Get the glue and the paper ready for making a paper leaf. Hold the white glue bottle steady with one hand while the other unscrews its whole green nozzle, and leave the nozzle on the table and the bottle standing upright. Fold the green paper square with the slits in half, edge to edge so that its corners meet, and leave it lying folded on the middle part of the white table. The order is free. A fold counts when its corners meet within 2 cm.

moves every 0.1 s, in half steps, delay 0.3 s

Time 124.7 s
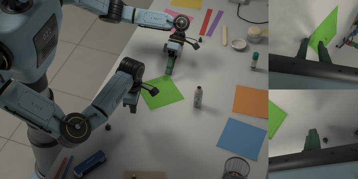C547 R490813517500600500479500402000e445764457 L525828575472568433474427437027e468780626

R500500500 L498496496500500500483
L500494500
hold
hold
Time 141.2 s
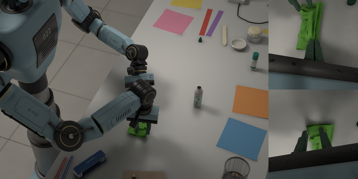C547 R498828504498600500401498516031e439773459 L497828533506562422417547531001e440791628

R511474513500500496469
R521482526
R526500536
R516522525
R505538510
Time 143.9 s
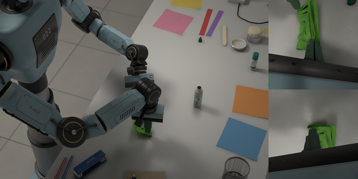C547 R504826503500600500401500516000e442770462 L497828533506562422417547531001e440791628

R482510504
R478504504
R478502502
R486500501
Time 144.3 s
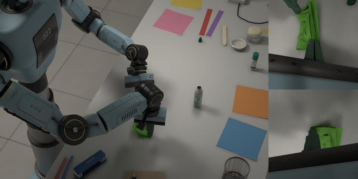C547 R504830504500600500401500516000e441771462 L497828533506562422417547531001e440791628

hold
hold
hold
hold
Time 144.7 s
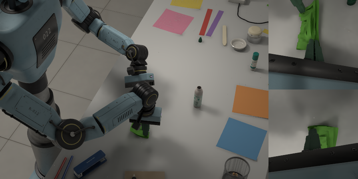C547 R500830504500600500401500516000e439773460 L497828533506562422417547531001e440791628

R492502503
R484502504
R480502504
R482500504
R488500501
hold
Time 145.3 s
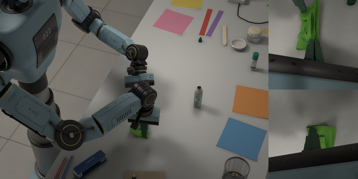C547 R498830504500600500401500516000e438774459 L497828533506562422417547531001e440791628

R500502500
hold
hold
hold
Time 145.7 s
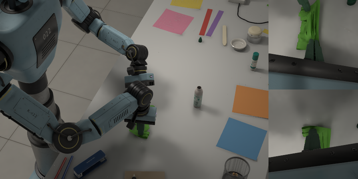C547 R496831505500600500401500516000e437775458 L497828533506562422417547531001e440791628

R500500500497512488500
R500498500494522478500
R506496499494526474500
R516494496491528473516
R516494495492530479500
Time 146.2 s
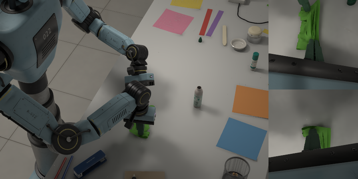C547 R496830505508600498403508524000e435776457 L497828533506562422417547531001e440791628

R513494493493530485524
R510498497495524490500
R502504504498516496500
R500510504500510500500
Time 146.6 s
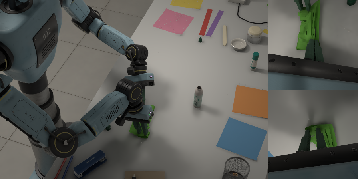C547 R499829504522597489414525544030e433779458 L497828533506562422417547531001e440791628

R500512502
R500512500
R500510500
hold
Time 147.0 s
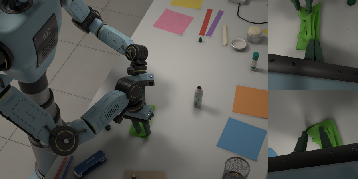C547 R499831504523596486418527551032e433779460 L497828533506562422417547531001e440791628

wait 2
R500508500505500510500
R498512502512500519497
R498512502514498523500
R500512500514498523500
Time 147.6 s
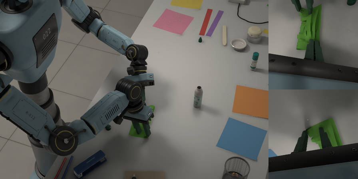C547 R499831504522597487418526551031e433779460 L497828533506562422417547531001e440791628

R500514500514500523500
R500514500514500523497
R500512500509500513490
hold
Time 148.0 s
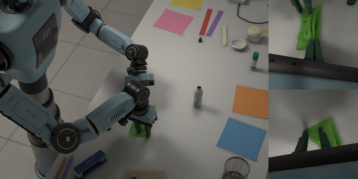C547 R499832505506600496415507552028e436777463 L497828533506562422417547531001e440791628

R496510500500500502509
hold
hold
hold
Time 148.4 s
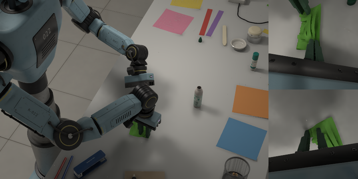C547 R499833505499600502415498552019e437776464 L497828533506562422417547531001e440791628

hold
R500488496500496502500
R500464498500490500500
R509448507500478498500
R515452513500468500472
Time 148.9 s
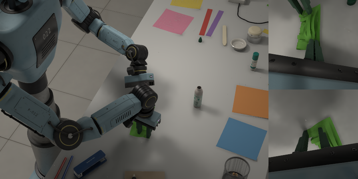C547 R499832504498600501414497551028e437776463 L497828533506562422417547531001e440791628

R524474520500466500500
R528498523500466498500
R524514520498470498500
R517518512500478498500
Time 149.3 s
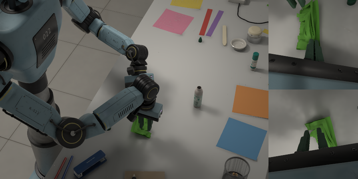C547 R502823507499600501406498533006e442771464 L497828533506562422417547531001e440791628

R509512505500488498500
hold
R500500500500500500500
hold
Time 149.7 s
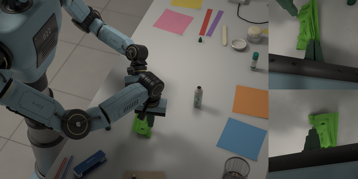C547 R506826510500600500401500516000e444769468 L497828533506562422417547531001e440791628

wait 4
R500516500
R500532500
R502536502
R502530502
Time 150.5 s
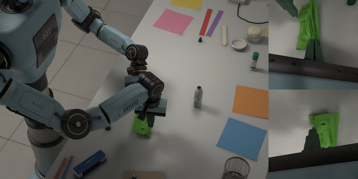C547 R506826510500600500401500516000e444769468 L497828533506562422417547531001e440791628

R500522500
hold
R500486496
R499468490
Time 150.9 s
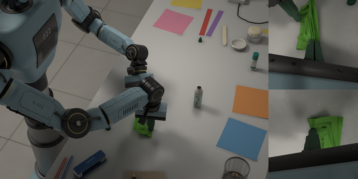C547 R506833510500600500401500516000e443770470 L497828533506562422417547531001e440791628

R497468472
R492486457
R495506466
R499520488
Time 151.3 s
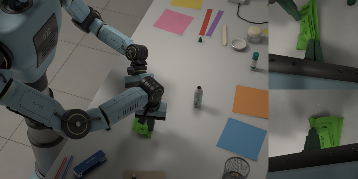C547 R505828509500600500401500516000e443770466 L497828533506562422417547531001e440791628

R500526500
R500526500
R500520500
R500512500
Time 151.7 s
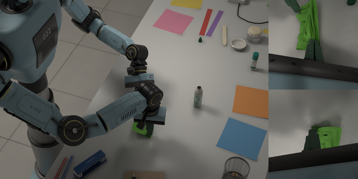C547 R504830503500600500401500516000e441771463 L497828533506562422417547531001e440791628

R500510500
hold
hold
hold
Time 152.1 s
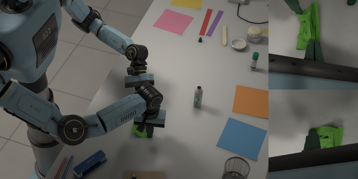C547 R504833503500600500401500516000e441771464 L497828533506562422417547531001e440791628

L500500500502500500511
L501490506
L499484532500500500500e490490525
L499482554500498502500
L508486545509490505500
L522490520517480510500
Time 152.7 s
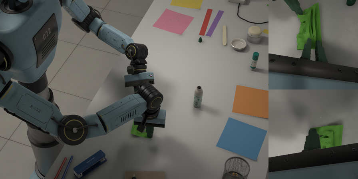C547 R505833503500600500401500516000e441772464 L497826536506562422417547531012e439790631

L530494501521474512500
L534496495523472514500
L533496491523472514500
L531496489523474514500
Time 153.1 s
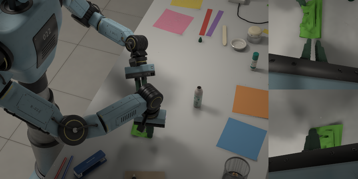C547 R505833503500600500401500516000e441772464 L500824542511571430411538525012e441789633

L527496487523474514500
L525496488523472514503
L519498490524472516500
L513500493524472516493
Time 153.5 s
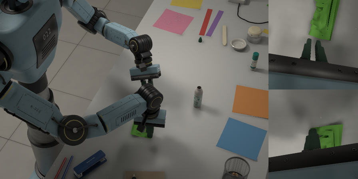C547 R505833503500600500401500516000e441772464 L507823539515583446404525512012e449792623

L507500493523472514500
L505498493523474514493
L508498495523474514500e547486467
L508498495523472514500e560474478
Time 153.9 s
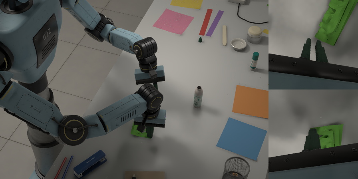C547 R505833503500600500401500516000e441772464 L510823537514593465401513494007e456793613

L506500495523472514500e560470476
L503498492524474516495e555470471
L503498492524474516500e553468467
L503498492521474514500e547470469
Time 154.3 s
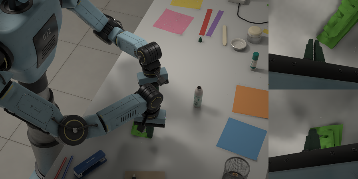C547 R505833503500600500401500516000e441772464 L511823536508598484403504476004e467789606

L502498496513484507500e528482481
L500500498504494502500
hold
hold
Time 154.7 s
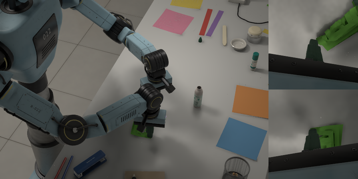C547 R505833503500600500401500516000e441772464 L511822534500600500408500461000e477783600

L502500500
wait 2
L504502500
hold
L502500500
hold
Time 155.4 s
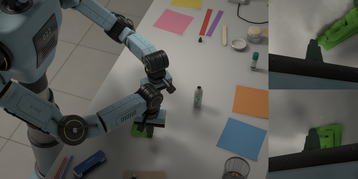C547 R505833503500600500401500516000e441772464 L511822534500600500408500460000e477783600

hold
L495506492
L489514487e504496498
L491526489e508492503
L498534496e509490509
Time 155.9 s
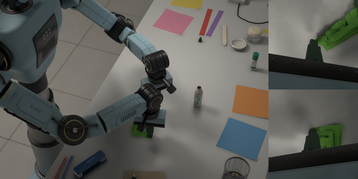C547 R505833503500600500401500516000e441772464 L511823534500600500408500460000e477783600

L498536500e507494509
L500530502e505496506
L502520502
L502512500
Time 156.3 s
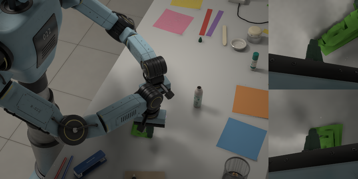C547 R505833503500600500401500516000e441772464 L509829532500600500408500460000e478781601

hold
hold
hold
hold
L500488500e511488505
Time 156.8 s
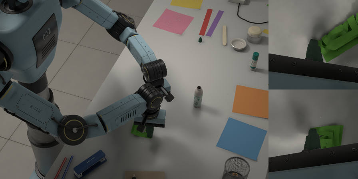C547 R505833503500600500401500516000e441772464 L509831532500600500408500460000e479781601

L500470500e523476510
L504456500e523476508
L502456502e521478508
L502470502e515484507
Le506492501
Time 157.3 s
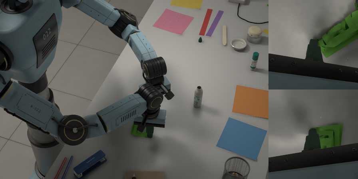C547 R505833503500600500401500516000e441772464 L509826533500600500408500460000e482778603

hold
hold
R500488500 L497486514487498495510
R498466498502500498510 L495470531475496488521
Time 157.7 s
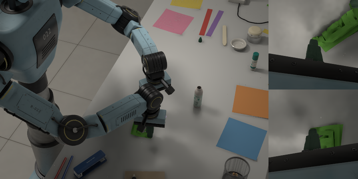C547 R505833503500600500401500516000e441772464 L509822533500600500408500460000e484775604

R493442493505500487500 L490470539468496485500
R482436484510500475519 L486480538470496485520
R472452481513500469500e441530427 L481488536470498485500
R464470483513500469520 L480492538470498485514
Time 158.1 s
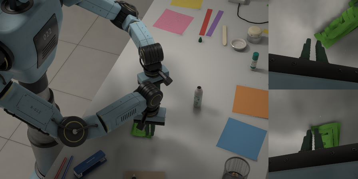C547 R504826503504600502401503516010e440771459 L508817538507599485409500458021e480775617

R458480484513500469500 L480492542470496485500
R458482484513500469520 L480492540470496485514
R458482484513500469500 L480492538470498485500
R460482486513500471511 L480492538470498485507
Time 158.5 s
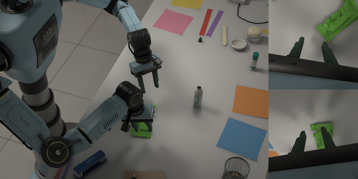C547 R497818499527596511405525518044e426778444 L504815547519591464411501455049e469770638

R467486487510500477500 L483492532475498488500
R477490490506500483500 L486494521481498492500
R489494495503500490500 L493498511
L498500502
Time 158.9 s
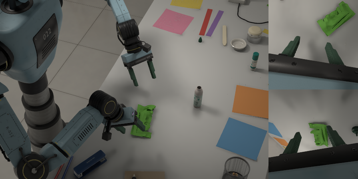C547 R488814495546586519412543521070e410781434 L500813555529579447412500453070e458758654

hold
R500502500
hold
hold
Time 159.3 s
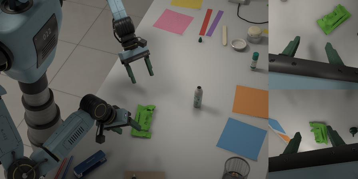C547 R487813495550584521414546522070e406782432 L499813556531577444412500452070e457755656

L498500500
hold
hold
hold
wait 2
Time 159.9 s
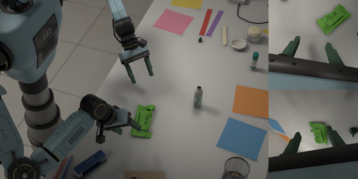C547 R487813495550584521414546521070e406782432 L499813556531577444412500452070e457755656

hold
hold
hold
hold
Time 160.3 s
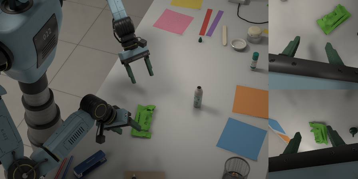C547 R487813495550584521414546521070e407782432 L499813556531577444412500452070e457755656

hold
hold
hold
hold
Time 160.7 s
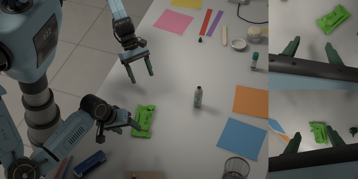C547 R487813495550584521414546521070e407782432 L499813556531577444412500452070e457755656

done
